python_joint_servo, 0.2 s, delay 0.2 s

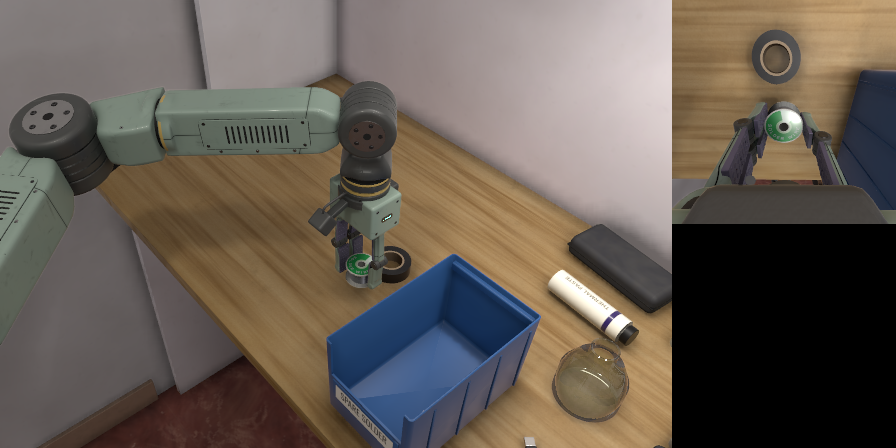R joints -20 99 86 90 81 94 136, 723 -237 812, 0 0 -100, -45 -89 0, 41. Torso joints 551. Camera 115 -456 1478, 68 29 -67, 39 -92 0
arm.servo_j([-0.352, 1.727, 1.502, 1.577, 1.415, 1.640, 2.369])
arm.gripper.move(0.041)
torso.move(0.551)

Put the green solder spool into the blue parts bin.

arm.servo_j([-0.332, 1.795, 1.440, 1.541, 1.351, 1.706, 2.367])
arm.gripper.move(0.032)
